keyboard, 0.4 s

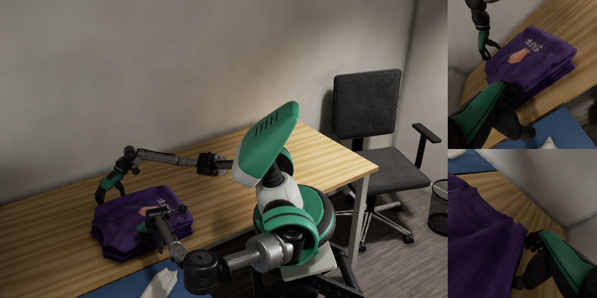R -504 1131 1536, -3 100 -1, -85 -3 -53, 71, tips 15 4 125, 21 90 125, 4 89 125, -13 90 122, -27 88 110. L -291 1133 1273, 1 100 -5, 52 -5 -85, 74, tips 15 -4 125, 21 -93 125, 5 -94 125, -13 -90 122, -27 -91 108. Base. Camera 1209, -2 50 86, 100 4 0

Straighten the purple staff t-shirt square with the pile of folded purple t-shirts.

R> a10 r10 w17 x5 thumb -1 6 0 index 0 -3 0 middle 0 -2 0 ring 0 -6 0 little 0 -5 2 L> d10 r7 s17 x4 index 0 3 0 middle 0 5 0
